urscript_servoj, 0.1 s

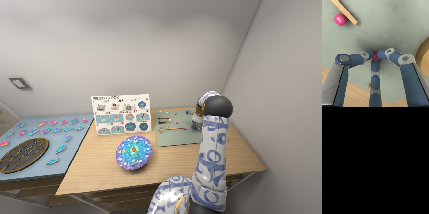R joints 20 42 -2 87 1 52 50, 552 -189 31, 0 0 -100, 32 -95 0, 10, tips 0 -12 146, 11 7 146, -13 7 146. Torso joints 529. Base. Camera 25 142 704, 77 -8 -64, -10 -99 0
servoj([0.3455, 0.7300, -0.0280, 1.5141, 0.0162, 0.8999, 0.8654])
rq_move(236)
set_thumb([0.000, -0.012, 0.146])
set_index([0.011, 0.007, 0.146])
set_middle([-0.013, 0.007, 0.146])
set_torso([0.529])
set_base([0.000, 0.000, 0.0000])

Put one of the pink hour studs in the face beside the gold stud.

servoj([0.3229, 0.6460, -0.0188, 1.5720, 0.0066, 0.9250, 0.8506])
rq_move(255)
set_thumb([0.000, -0.003, 0.141])
set_index([-0.001, 0.000, 0.139])
set_middle([0.000, 0.000, 0.139])
